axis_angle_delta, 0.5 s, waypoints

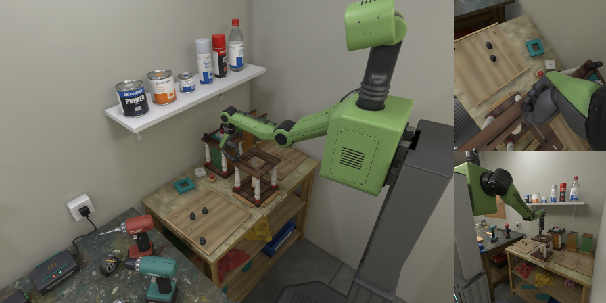R 605 -163 239, -55 -14 -82, 80 18 -57, 21, tips 13 27 124, 24 59 125, 7 66 126, -10 43 56. Base. Camera -51 728 1067, 50 -64 -58, -81 -59 -5

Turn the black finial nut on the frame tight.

position: -0.5 -0.8 -0.1; rotation: 0.00 -0.01 -1.00 66.1; gripper: 0.6; thumb: 0.4 2.1 -0.7; index: -0.2 -0.9 -0.3; middle: -0.1 -1.4 -0.5; ring: 0.0 0.0 0.0
base: 0.0 0.0 0.0
